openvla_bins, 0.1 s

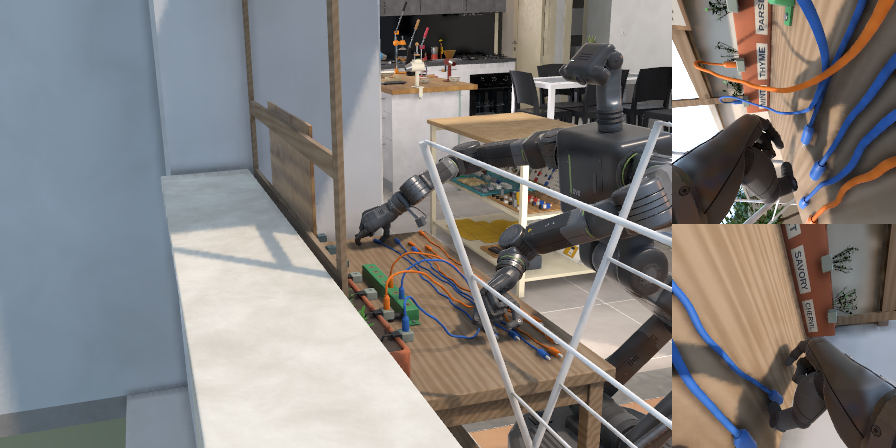R 106 55 2256, -18 66 72, -92 14 -37, 40, tips 15 9 117, 15 84 117, 7 43 74, -10 40 66, -21 39 59. L 352 228 1538, 22 83 -51, 97 -11 23, 12, tips 18 -28 106, 17 -66 108, 6 -44 74, -10 -40 66, -22 -39 59. Base. Camera 685, -4 -96 -27

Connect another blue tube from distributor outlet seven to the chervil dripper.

129 124 128 128 128 128 63 128 131 127 128 125 128 128 128 128 128 128 128 128 128 128 128 128 128 128 128 128 32 128 128 128 128 128 128 128 128 128 128 128 128 128 128 128 128 128 128
